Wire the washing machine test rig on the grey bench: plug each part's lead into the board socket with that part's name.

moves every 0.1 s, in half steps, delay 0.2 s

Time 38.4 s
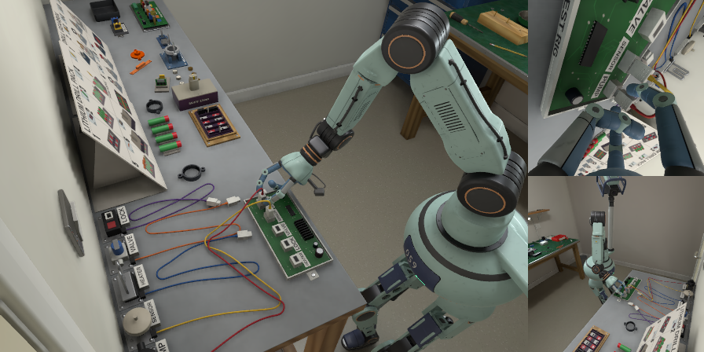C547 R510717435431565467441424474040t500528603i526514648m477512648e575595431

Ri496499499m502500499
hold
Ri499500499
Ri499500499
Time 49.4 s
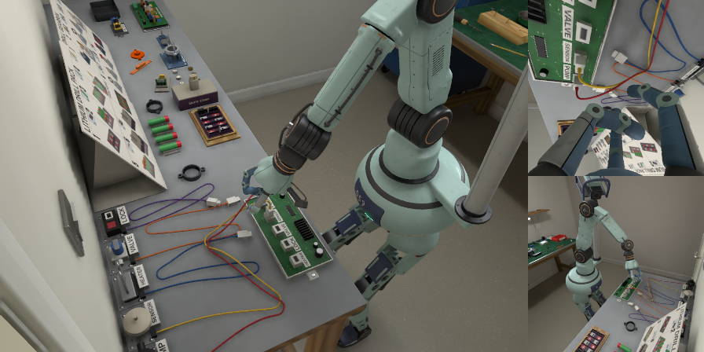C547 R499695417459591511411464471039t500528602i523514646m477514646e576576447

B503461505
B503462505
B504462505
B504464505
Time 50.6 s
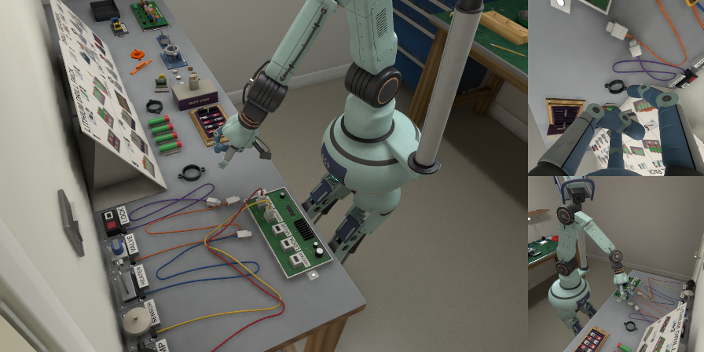C547 R480695453459591509413464468039t500529602i523514646m477514646e555576486

B502481503
B501484502
B501487501
B501489501
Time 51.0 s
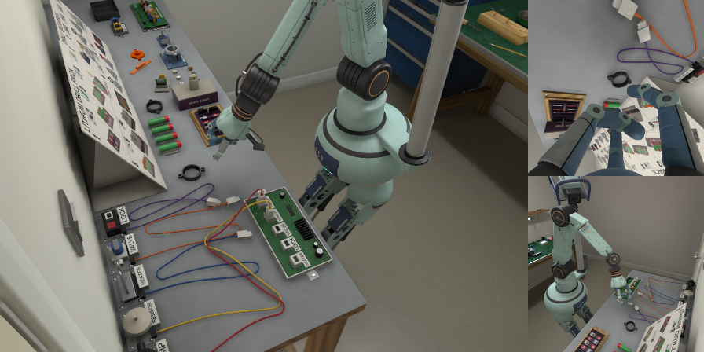C547 R476695460459591509413464467039t500528602i523514646m477514646e551576493

B501492501
B501494501
hold
hold
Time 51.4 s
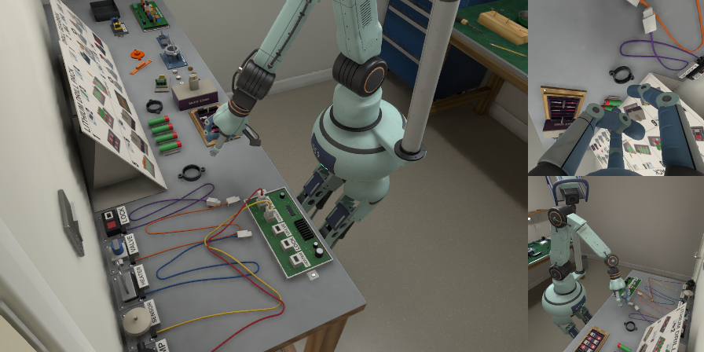C547 R474695463459591509413464467039t500529602i523514646m477514646e549576496

hold
hold
hold
R505502482502502493500
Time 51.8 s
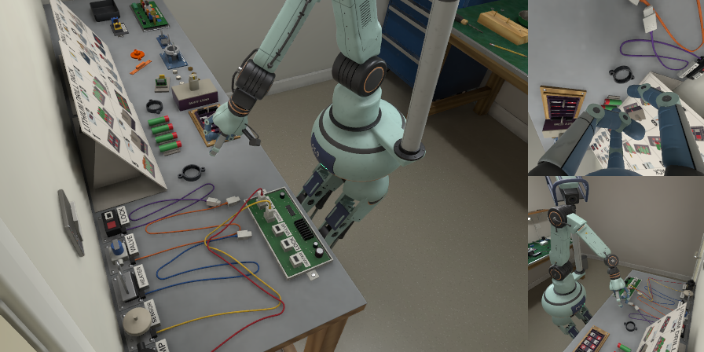C547 R474695463459591509413464467039t500529602i523514646m477514646e549576496

R512502463502506485500
R518504442503508476500
R521506430502508472500
R525508425502508466500
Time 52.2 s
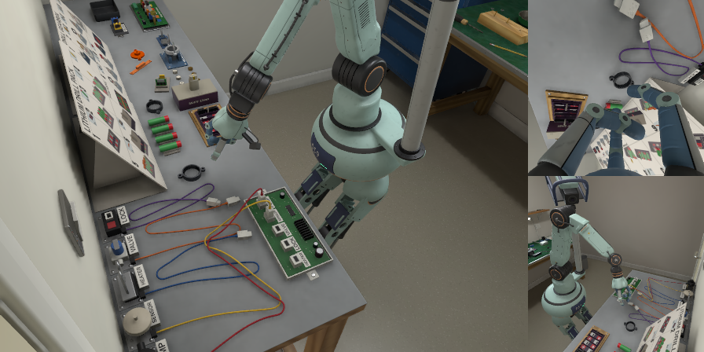C547 R477695456469594512409473470039t500528602i523514646m477514646e546578492

R526506427501508465500
R525506425501508465500
R526506427501508465500
R524508428498508464500
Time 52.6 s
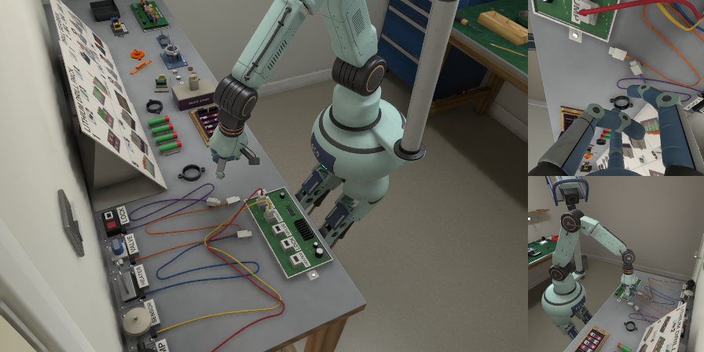C547 R483697440494599514403498475039t500529602i523514646m477514646e538585482

R523508429498508464500
R521508430499506466500
R523508429499506466500
R523510432498508464500
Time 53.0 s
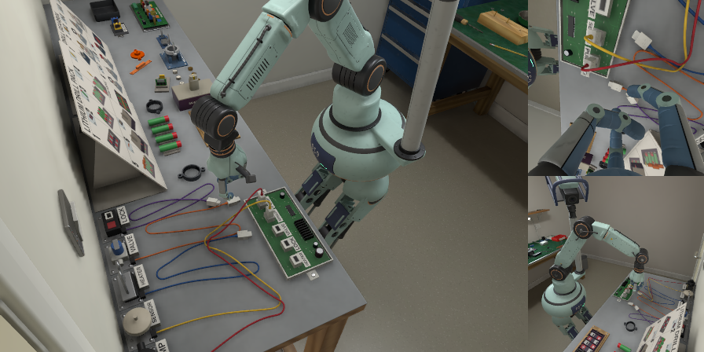C547 R489699424521597514405523481039t500528602i523514646m477514646e529595471

R523516432499508463500
R519528437498508464500
R518542444498506464500
R512556460499506466500
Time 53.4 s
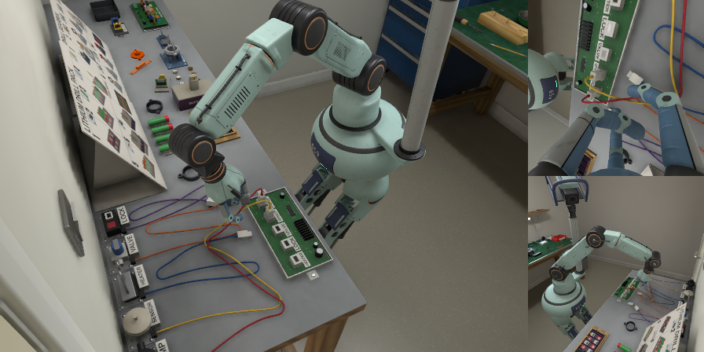C547 R495702409546588512413547486039t500529602i523514646m477514646e521611460

R506564476501506467500
R501556489500506473500
R497538497500504482500
R500520500
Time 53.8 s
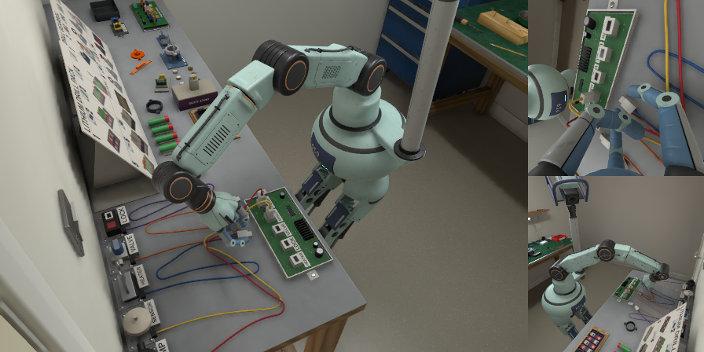C547 R497714403566575510426566490039t500528602i523514646m477513646e512631454

R501506501500502497500
hold
hold
R489502512500498500500
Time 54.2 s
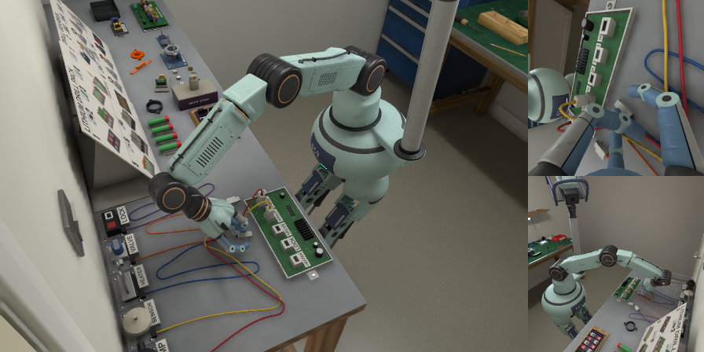C547 R497716403569572509429570491039t500529602i523514646m477513646e511635453

R483504523500496500500
R481510524499496501500
R486516520
R491522514500498500500
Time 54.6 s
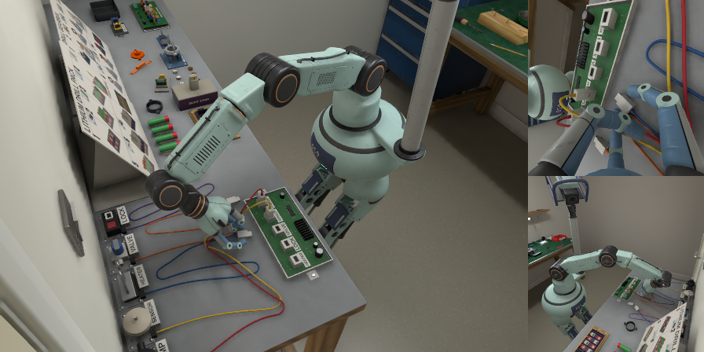C547 R494717407569572510429569489039t500529602i523514646m477513646e509635455

R496522504
R499516499
R500506500
hold
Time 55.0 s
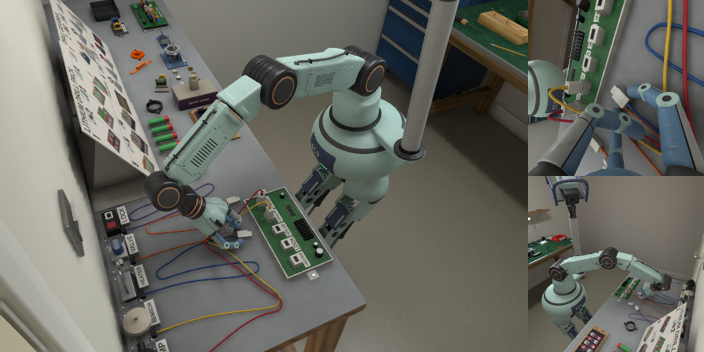C547 R493721408569572511429569488039t500528602i523514646m477513646e508637455

Rm500501501
Ri492495500m510495501
Ri490494501
Ri490494500m510495500
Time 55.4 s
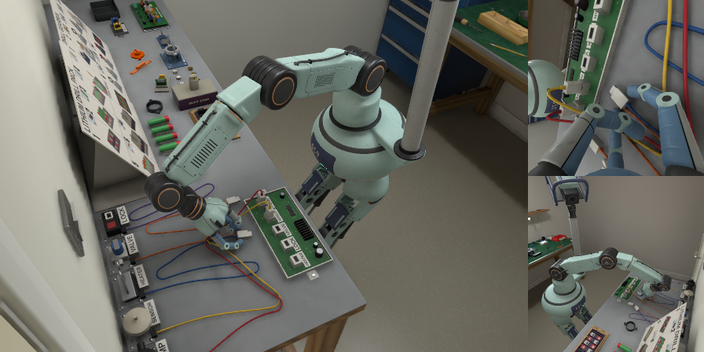C547 R493721409568572511429569488037t500529602i522513647m478512647e508637455

Ri493496499m506497499
Ri488495497m510497498
Ri485494496m514497496
Rm518497494
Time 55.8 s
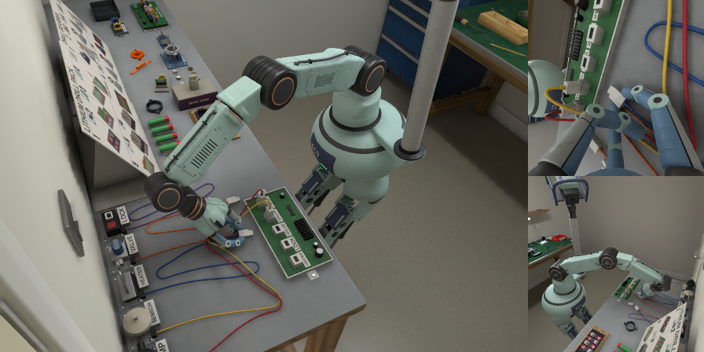C547 R493721409568572511429569488027t500528602i516508648m483507648e508637455

Rm522498491
Rm524499489
Rm523502489
hold
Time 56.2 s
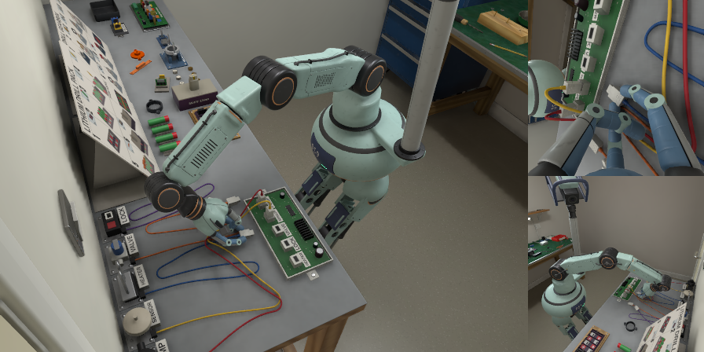C547 R493721409568572511429569488025t500529602i518505650m487506648e508637455

hold
hold
hold
Ri502501500m492505500
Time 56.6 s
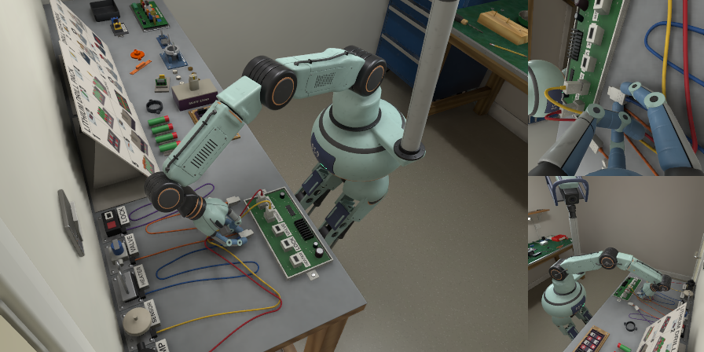C547 R493721409568572511429569488026t500528602i521504650m490510647e508637455

Ri503502500m491505499
Ri505503500m491504498
Ri503503500m490505498
Ri500505499m492503501
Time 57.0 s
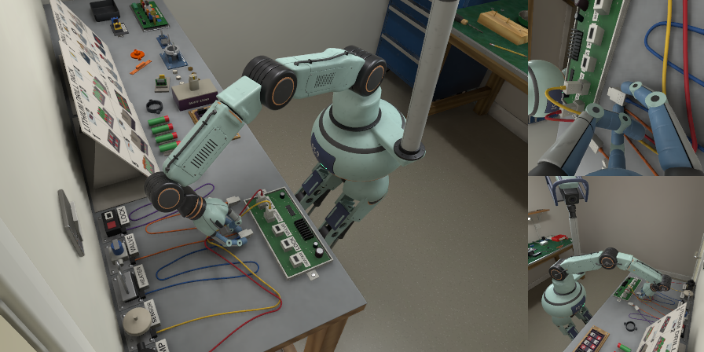C547 R493721409568572511429569488033t500529602i524505650m484513645e508637455

Ri498505498m495501502
Ri499505497m498500502
hold
Ri500503498m499500501
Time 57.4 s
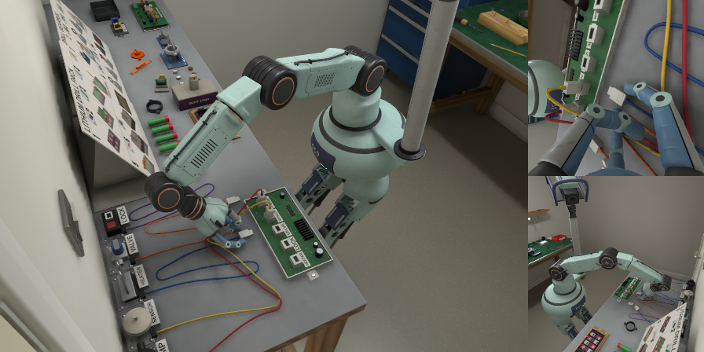C547 R493721408568572511429569488037t500529602i523510649m478513646e508637455

hold
hold
hold
R501502499500494500500
R504502499500484500500
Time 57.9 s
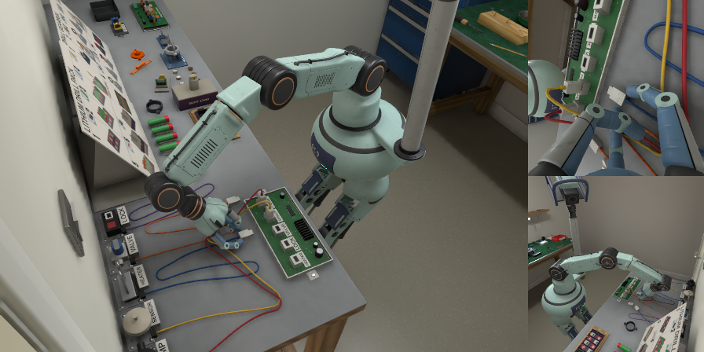C547 R493721409568572511429569488037t500528602i523513647m478513646e508637455

R506502498500476500500
R507502496500472500500
R507502496500474500500
R506500498500482500500
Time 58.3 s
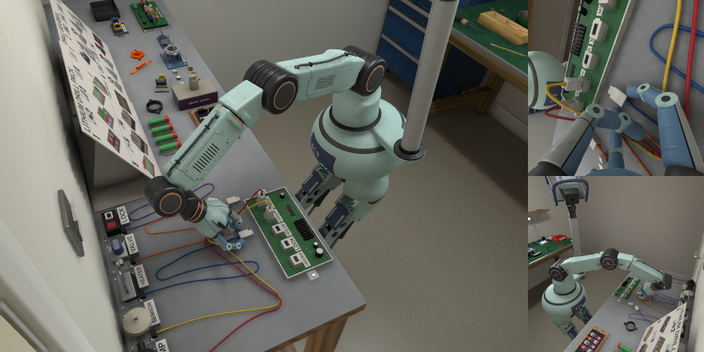C547 R494721409566572520431569479037t500529602i523513647m478512646e510641452

R504500499500490500500
hold
hold
R500502500i491495500m509495500
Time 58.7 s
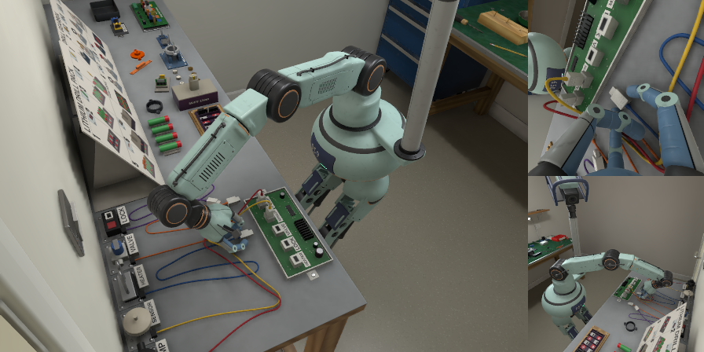C547 R495721408563572527434569471038t500528602i523513647m477512646e511643450

Ri490494500m510495500
Ri490494500m510495500
Ri493496499m507497499
Ri489495498m511496498
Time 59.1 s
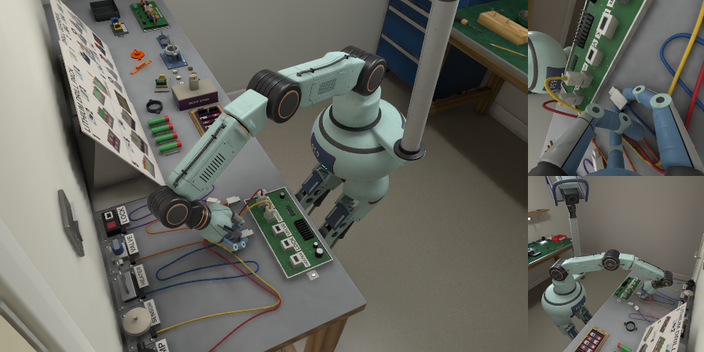C547 R495721408563572527434569471028t500529602i517509648m483508647e511643450

Ri485495496m514496497
Rm516497496
Rm520497493
Rm522498490
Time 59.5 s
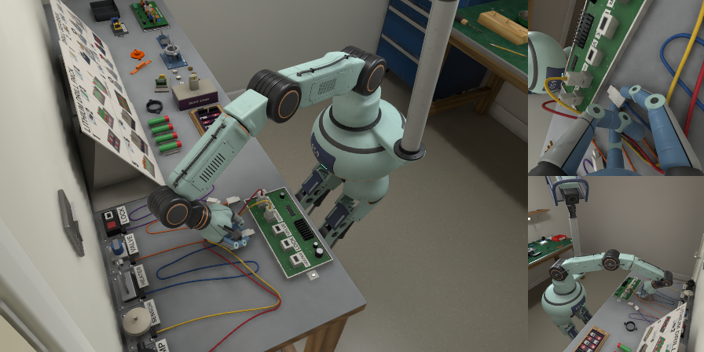C547 R495721408563572527434569471026t500529602i516506649m484506649e511643450

Rm521501490
hold
hold
hold
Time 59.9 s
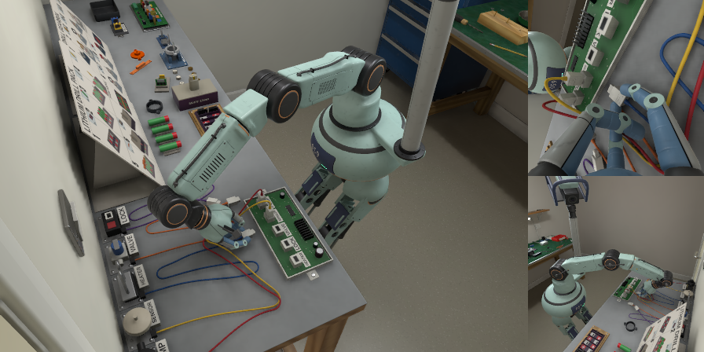C547 R495721408563572527434569471026t500528602i519505650m488508648e511643450

hold
R499480501497502503500
R500456503493502507500
R507428502487502509500
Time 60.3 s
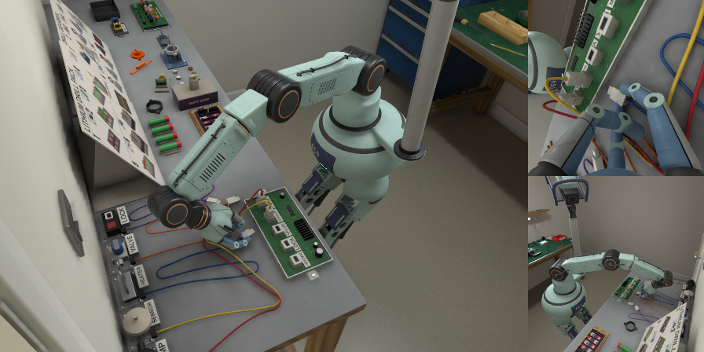C547 R494720408563573526433568471026t500529602i519504650m489510648e511641450

R519410497482504513500
R542408490478506514500
R566426481478504514500
R588452473478504514500
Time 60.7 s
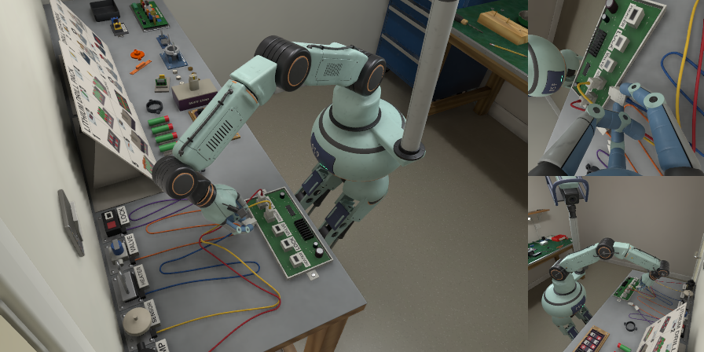C547 R499703407557581515426558465027t500528602i520504650m489511648e518618457

R601478469478504514500
R602494471474506515500
R600498471471508518500
R589498474469508519500
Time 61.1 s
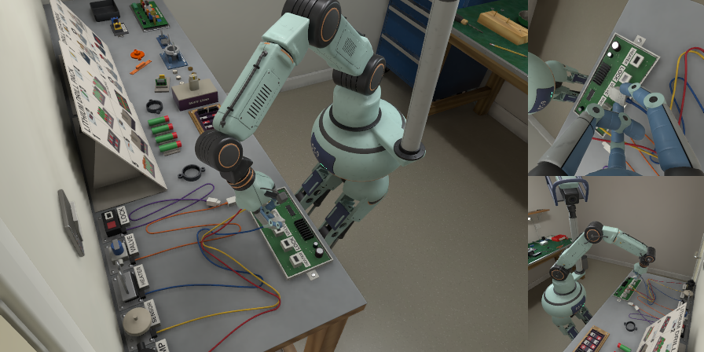C547 R519697400547588498419542459027t500529602i520504650m489511648e533597464

R574500478469508519500
R555500484470508521500
R541500486470508521500
R526500487472510522500
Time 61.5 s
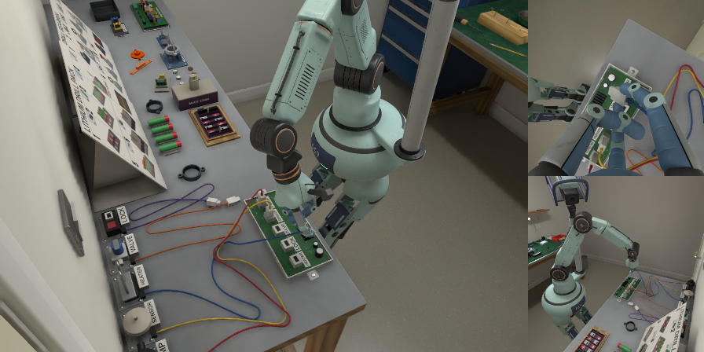C547 R535697395532591475412519457027t500528602i520504650m489511648e545586473

R513500488473510524500
R502498490474510525500
R492500494478510527500
R487502498481512530500
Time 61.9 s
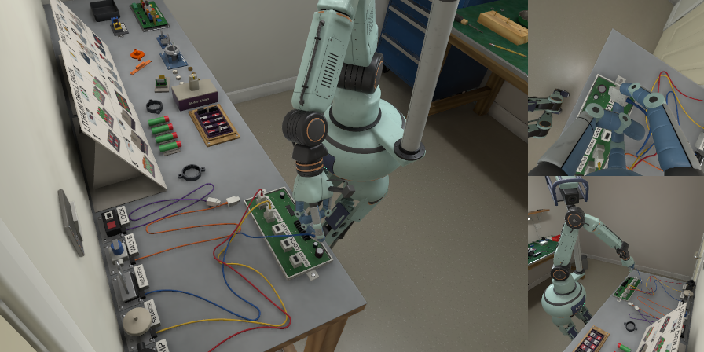C547 R538697392514588455408495461027t500529602i520504650m489511648e551581479

R489502499484512533500
R489504499488512535500
R487510498491512535500
R486518496495514534500
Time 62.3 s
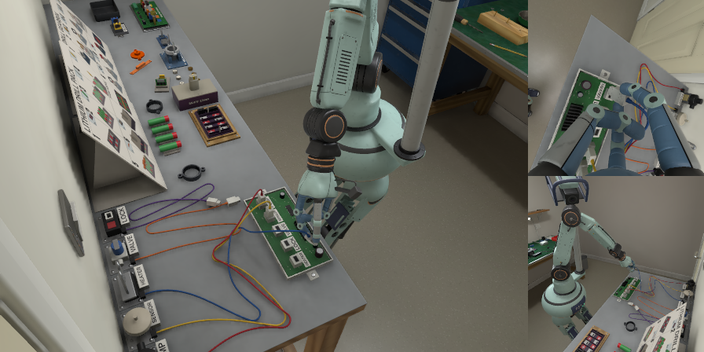C547 R535697391489583445409469471027t500529602i520504650m489511648e555579481

R488522495498514534500
R492528497501516534500
R495532497504518534500
R497534497507518532500
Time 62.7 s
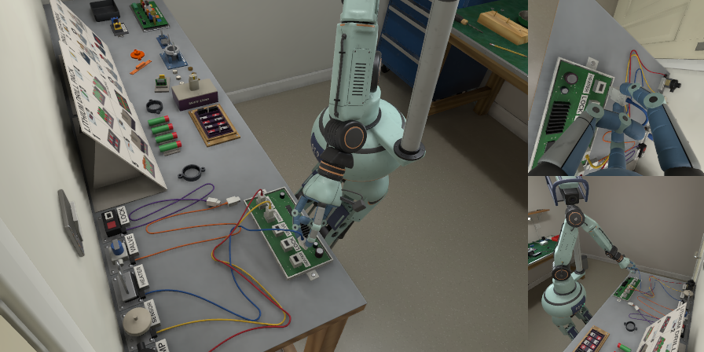C547 R532702390463576446418446481027t500528602i520504650m489511648e557582474

R500532497510518529500
R503526497509514522500
R504520499506510516500
R500510500502506509500
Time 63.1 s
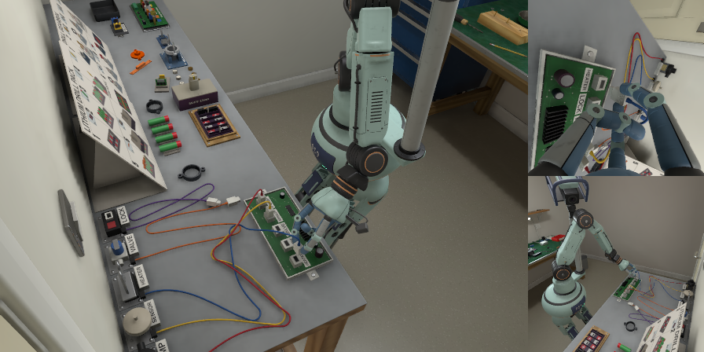C547 R531708390442569456428431486027t500529602i520504650m489511648e561588460

hold
R500500500
hold
hold
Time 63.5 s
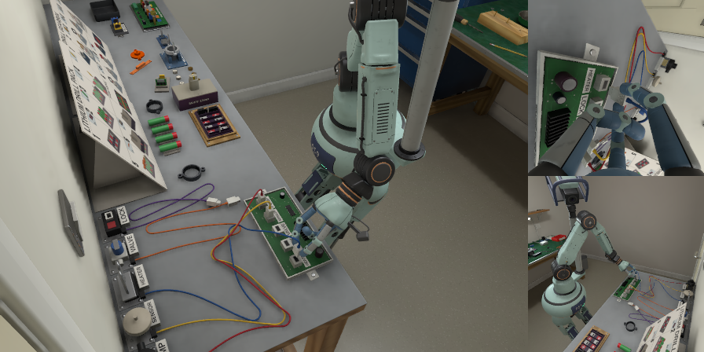C547 R531710390439567458431429488027t500528602i520504650m489511648e562590458

R501502499496504498500
R500506497492508497500
R502510496490510495500
R502510496492510497500
R501510499495506497500
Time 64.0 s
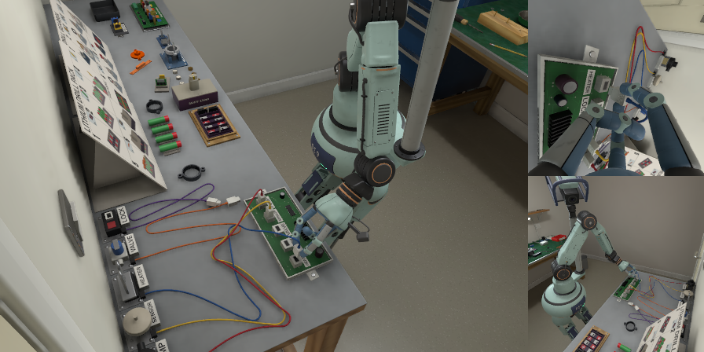C547 R531710390438566458429430493027t500529602i520504650m489511648e563591456

R500510500
R499510501
R500510500
R500508500
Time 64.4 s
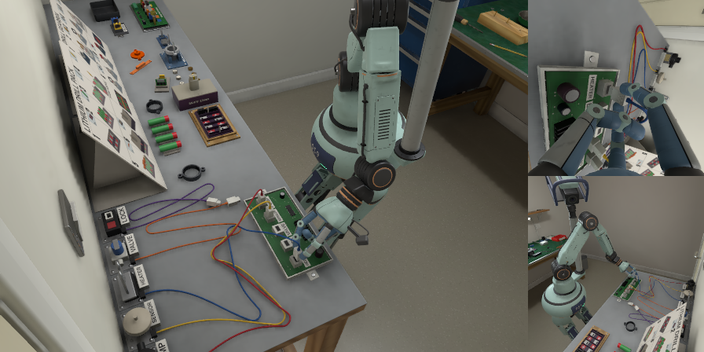C547 R531713390438566458428431498027t500529602i520504650m489511648e563593454

R500506500
hold
R500504500
R500504500
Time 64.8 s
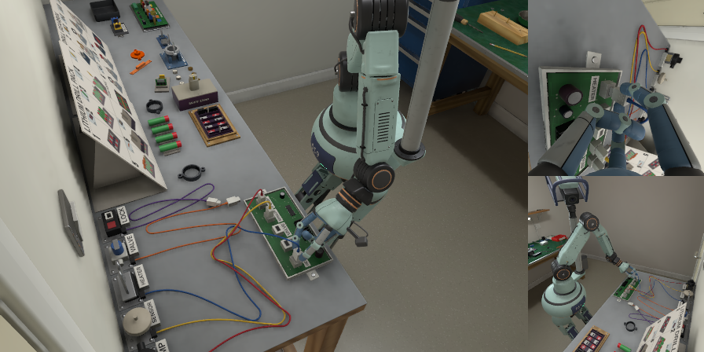C547 R531714390438566458428431498027t500528602i520504650m490512648e563593453

hold
R500502500
R500496500
R500488500
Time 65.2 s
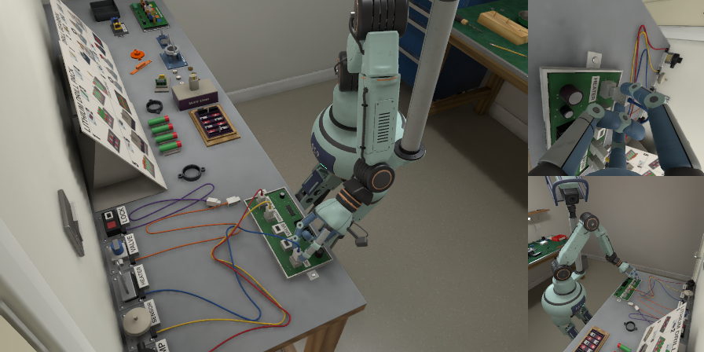C547 R531714390438566458428431498028t500529602i520504650m490512648e563593453

hold
R500496500
hold
hold
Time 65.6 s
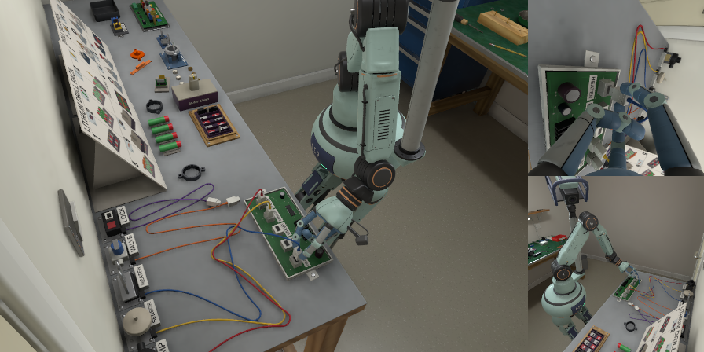C547 R531712390438566458428431498027t500528602i520504650m490512648e563592455

R499500501499504499500
R499502501496508498500
R500504500
R500504500499502499500
R500506500
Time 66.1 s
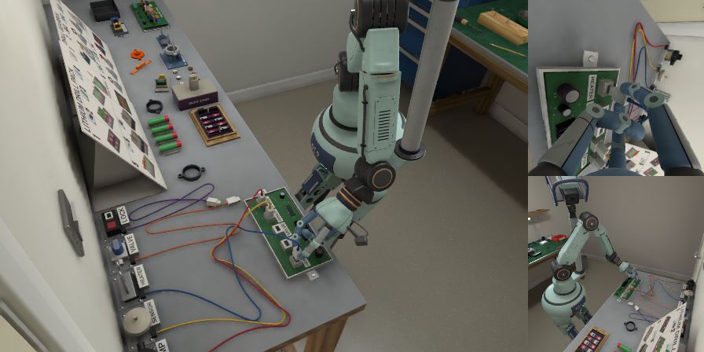C547 R531713390437566459427431502027t500529602i520504650m490512648e563593454

R500508500
R500508500
R500506500
hold
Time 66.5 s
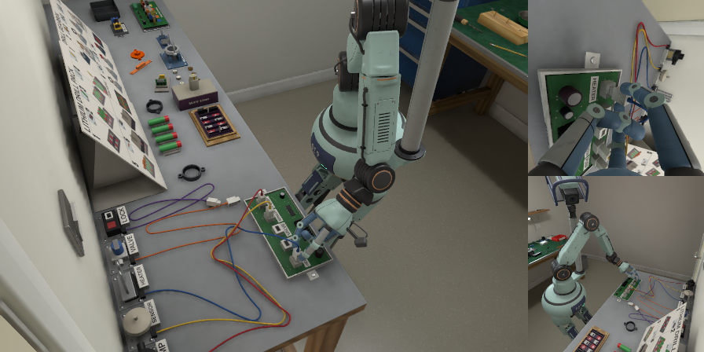C547 R531714390437566459427432502027t500529602i520504650m490512647e563594453

hold
hold
R499508501
R500512500
R500512500
